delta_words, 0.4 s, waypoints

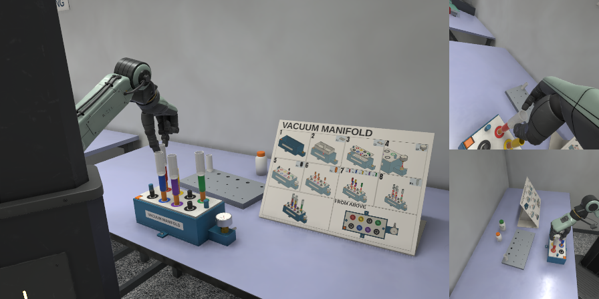R -207 315 1064, 1 100 6, 29 -6 96, 21, tips 20 29 148, 20 83 150, 8 54 80, -13 49 73. Base. Camera 545, -2 31 95, 100 6 0

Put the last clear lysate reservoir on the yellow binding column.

R right 12 up 60 away 30 tipright 1 open 1t500499500i500501500m500498509r500499506 B500500500
